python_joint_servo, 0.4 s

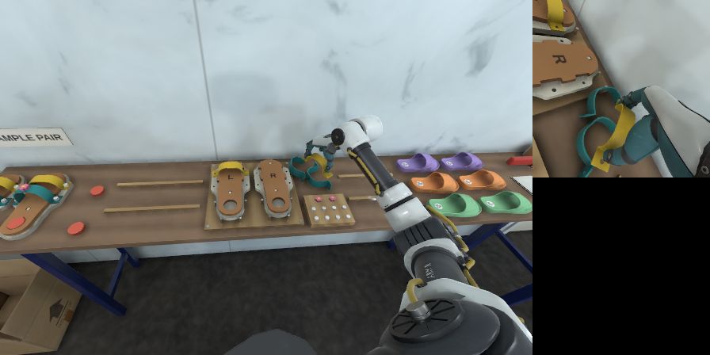R joints 25 53 88 56 -69 -12, 533 -525 69, 4 -6 -100, 99 15 3, 79, tips 15 2 124, 24 96 127, 6 95 125, -10 42 56, -22 42 51. Torso joints 272. Base. Head -30 40. Camera 112 -48 583, 60 -38 -71, -49 -87 4
arm.servo_j([0.435, 0.922, 1.534, 0.973, -1.206, -0.204])
arm.gripper.move(0.079)
arm.move_thumb(0.015, 0.002, 0.124)
arm.move_index(0.024, 0.096, 0.127)
arm.move_middle(0.006, 0.095, 0.125)
arm.move_ring(-0.010, 0.042, 0.056)
arm.move_little(-0.022, 0.042, 0.051)
torso.move(0.272)
base.move(0.000, 0.000, 0.000)
head.move(-0.518, 0.698)

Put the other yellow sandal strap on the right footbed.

arm.servo_j([0.553, 0.829, 1.508, 1.056, -1.333, -0.526])
arm.gripper.move(0.064)
arm.move_thumb(0.014, 0.016, 0.125)
arm.move_index(0.023, 0.092, 0.127)
arm.move_middle(0.006, 0.087, 0.125)
arm.move_ring(-0.010, 0.042, 0.057)
arm.move_little(-0.021, 0.042, 0.051)
base.move(0.000, 0.000, -0.001)
head.move(-0.515, 0.699)
